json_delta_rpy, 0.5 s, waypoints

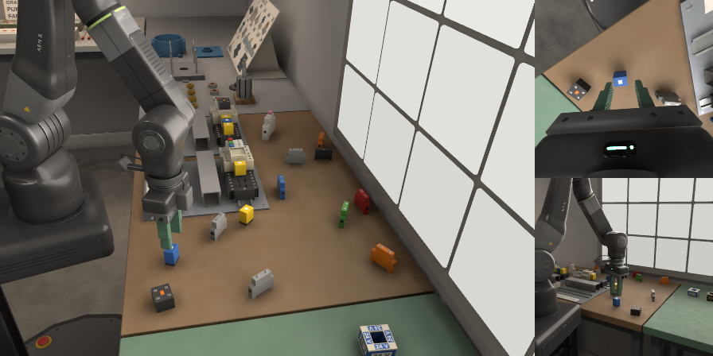R 272 -243 920, 0 1 -100, 60 80 1, 40. Base. Camera 135 -936 1494, 37 76 -54, 90 -43 3

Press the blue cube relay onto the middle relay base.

{"arm": {"position": {"x": -5.3, "y": -5.6, "z": -3.7}, "rotation": {"roll": -0.4, "pitch": 0.3, "yaw": 1.8}}, "base": {"forward": -0.1, "left": -0.1, "turn_left": 0.0}}
